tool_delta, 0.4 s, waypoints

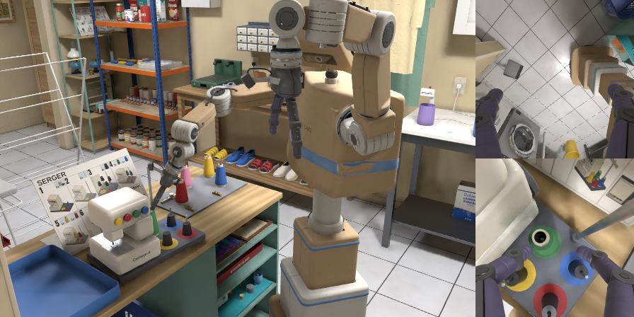R -317 749 1459, -48 88 4, 10 1 100, 54, tips 0 -36 146, 0 35 146. L 89 292 840, 0 100 0, -23 0 97, 126, tips 0 75 146, 0 -74 147. Base. Camera 906, -1 37 93, 100 2 0

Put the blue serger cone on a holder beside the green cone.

R451646454481498535501t500499500i500501500 L500501500500500500500 B500500500
